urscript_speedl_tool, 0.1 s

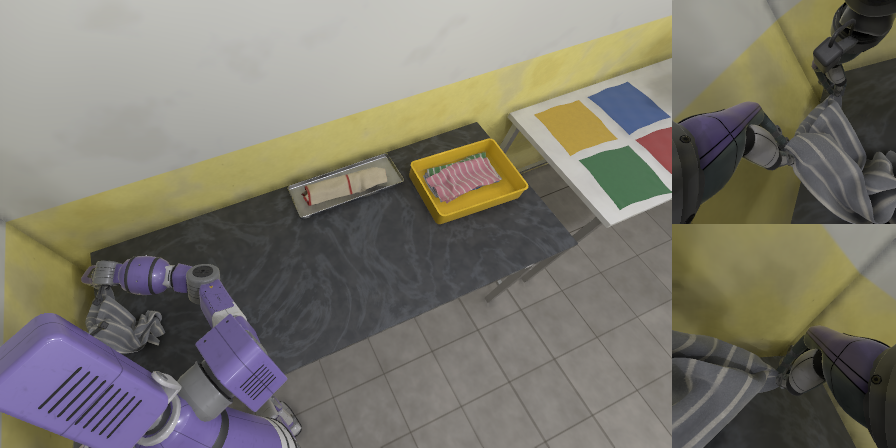R -796 1207 424, -7 100 3, -95 -7 31, 0, tips 16 44 123, 21 57 126, 4 55 125, -12 50 122. L -761 1148 236, -6 100 4, 89 7 -45, 0, tips 16 -38 125, 22 -52 126, 4 -49 126, -13 -47 122. Base. Camera 1308, 0 87 49, 100 0 0

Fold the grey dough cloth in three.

speedl(in_tool([-0.077, -0.028, -0.168, -0.18, -0.05, 0.23]), a=5) # right
rq_move(255) # right
set_thumb([0.000, 0.000, 0.000]) # right
set_index([0.000, 0.000, 0.000]) # right
set_middle([0.000, 0.000, 0.000]) # right
set_ring([0.000, 0.000, 0.000]) # right
speedl(in_tool([0.033, -0.044, -0.124, 0.19, 0.05, 0.15]), a=5) # left
rq_move(255) # left
set_thumb([0.000, 0.000, 0.000]) # left
set_index([0.000, 0.000, 0.000]) # left
set_middle([0.000, 0.000, 0.000]) # left
set_ring([0.000, 0.000, 0.000]) # left
set_base([0.000, 0.000, 0.00])
